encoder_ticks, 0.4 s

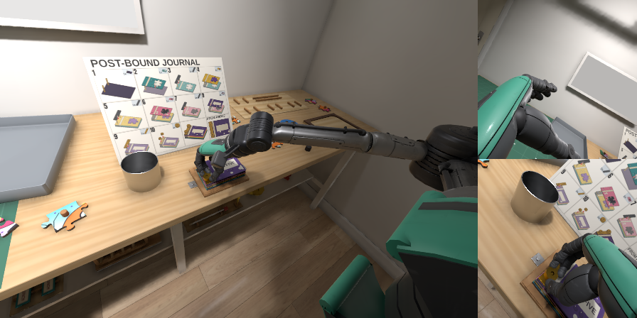R joints 101 83 -96 127 62 -48 36, 498 -249 55, 3 2 -100, 95 32 4, 13, tips 18 34 124, 23 65 126, 6 57 123, -10 43 56, -22 42 51. L joints -10 12 70 140 104 -57 26, 363 393 286, 69 -71 -14, -69 -60 -41, 96, tips 15 12 123, 21 -106 124, 4 -106 125, -13 -107 122, -28 -104 102. Torso joints 153. Base. Head -37 29. Camera 181 -55 440, 56 -52 -64, -58 -80 15
3196,2990,950,3492,2758,1499,2455,13,18,34,124,23,65,126,6,57,123,-10,43,56,-22,42,51,1934,2185,2845,3645,3230,1404,2341,96,15,12,123,21,-106,124,4,-106,125,-13,-107,122,-28,-104,102,153,0,0,2048,1631,2379

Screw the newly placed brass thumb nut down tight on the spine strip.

3196,2988,950,3493,2757,1499,2456,21,18,29,124,23,71,126,6,64,123,-10,43,56,-22,42,51,1934,2185,2845,3644,3230,1404,2341,96,15,12,123,21,-106,124,4,-106,125,-13,-107,122,-28,-104,102,153,0,0,2048,1631,2379
